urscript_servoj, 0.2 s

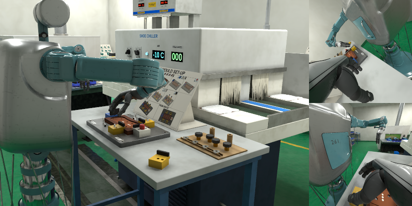R joints 97 53 -103 106 141 -72 -39, 316 -158 117, -66 0 -75, -1 100 1, 64, tips 16 7 124, 21 86 126, 4 86 125. L joints 93 86 -83 117 125 -76 -68, 347 316 148, 0 -1 -100, 9 100 -1, 68, tips 15 -5 125, 21 -88 125, 4 -88 125. Torso joints 292. Base. Camera -230 -1279 442, 54 81 -23, 83 -55 1
servoj([1.6848, 0.9231, -1.7999, 1.8507, 2.4567, -1.2582, -0.6736]) # right
rq_move(85) # right
set_thumb([0.016, 0.007, 0.124]) # right
set_index([0.021, 0.086, 0.126]) # right
set_middle([0.004, 0.086, 0.125]) # right
servoj([1.6205, 1.5040, -1.4408, 2.0431, 2.1887, -1.3337, -1.1897]) # left
rq_move(73) # left
set_thumb([0.015, -0.005, 0.125]) # left
set_index([0.021, -0.088, 0.125]) # left
set_middle([0.004, -0.088, 0.125]) # left
set_torso([0.292])
set_base([0.000, 0.000, 0.0000])

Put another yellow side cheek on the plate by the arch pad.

servoj([1.7804, 1.0012, -1.7731, 1.8971, 2.4911, -1.3341, -0.6504]) # right
set_index([0.021, 0.087, 0.126]) # right
servoj([1.6017, 1.4486, -1.4578, 1.9696, 2.1472, -1.1577, -1.0247]) # left
rq_move(74) # left
set_thumb([0.015, -0.004, 0.125]) # left
set_index([0.021, -0.089, 0.125]) # left
set_torso([0.291])
set_base([0.000, 0.000, 0.0003])
